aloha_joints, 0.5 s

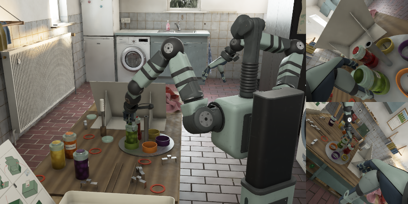R joints 154 40 81 118 57 -36 -39, 354 -58 333, 0 0 -100, 63 78 -1, 81, tips 13 -10 103, 18 89 104, 3 90 105, -11 90 102. L joints 156 5 -40 124 -37 -2 -33, 448 345 130, 1 1 -100, -99 15 -1, 74, tips 13 4 105, 19 -83 105, 6 -83 106, -8 -34 55. Torso joints 636. Base. Camera -886 874 720, 85 -41 -31, -44 -90 0
[2.718, 0.084, -0.704, 2.172, -0.650, -0.029, -0.574, 0.92, 0.013, 0.004, 0.105, 0.019, -0.083, 0.105, 0.006, -0.083, 0.106, -0.008, -0.034, 0.055, 2.695, 0.700, 1.414, 2.068, 1.002, -0.630, -0.684, 1.00, 0.013, -0.010, 0.103, 0.018, 0.089, 0.104, 0.003, 0.090, 0.105, -0.011, 0.090, 0.102, 0.636, 0.000, 0.000, 0.000]

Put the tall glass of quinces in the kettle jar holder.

[2.770, 0.120, -0.886, 2.014, -0.738, -0.230, -0.533, 0.92, 0.013, 0.004, 0.105, 0.020, -0.083, 0.105, 0.006, -0.083, 0.106, -0.008, -0.034, 0.055, 2.694, 0.698, 1.414, 2.064, 1.002, -0.631, -0.685, 1.00, 0.013, -0.010, 0.103, 0.018, 0.089, 0.104, 0.003, 0.090, 0.105, -0.011, 0.090, 0.102, 0.636, 0.000, 0.000, 0.000]
